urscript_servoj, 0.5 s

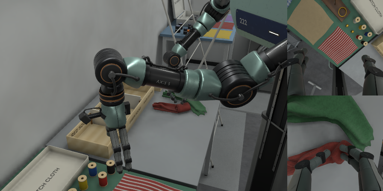R joints -44 50 94 57 -58 -137, 140 -464 47, -16 12 -98, -70 69 20, 22, tips 0 -20 145, 12 18 146, -12 20 146. L joints 45 -17 64 -13 -109 98, 613 96 313, 0 0 -100, 0 -100 0, 126, tips 0 75 145, 12 -74 147, -12 -74 147. Torso joints 940. Base. Camera 733 662 800, -29 -82 -50, -94 34 -1
servoj([-0.7600, 0.8769, 1.6379, 0.9875, -1.0135, -2.3923]) # right
rq_move(211) # right
set_thumb([0.000, -0.020, 0.145]) # right
set_index([0.012, 0.018, 0.146]) # right
set_middle([-0.012, 0.020, 0.146]) # right
servoj([0.7784, -0.2913, 1.1132, -0.2183, -1.9060, 1.7059]) # left
rq_move(0) # left
set_thumb([0.000, 0.075, 0.145]) # left
set_index([0.012, -0.074, 0.147]) # left
set_middle([-0.012, -0.074, 0.147]) # left
set_torso([0.940])
set_base([0.000, 0.000, 0.0000])

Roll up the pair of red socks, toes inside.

servoj([-0.9206, 0.8951, 1.7796, 0.7659, -0.8172, -1.9743]) # right
rq_move(232) # right
set_thumb([0.000, -0.014, 0.146]) # right
set_index([0.012, 0.012, 0.147]) # right
set_middle([-0.012, 0.015, 0.147]) # right
servoj([0.7795, -0.2910, 1.1107, -0.2179, -1.9047, 1.7064]) # left
set_base([0.000, 0.000, 0.0001])
